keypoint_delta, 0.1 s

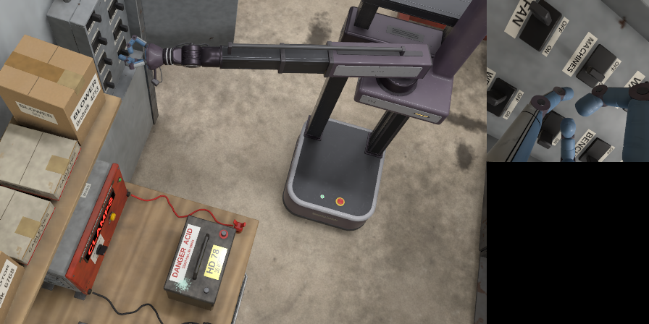R -300 1578 1096, -99 14 3, -14 -99 -6, 10, tips 0 1 146, 17 9 109, -16 9 108. Camera 2846, 7 91 41, 100 -8 0

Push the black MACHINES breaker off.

R478491489496481487501480491t500500500i500500500m500500501
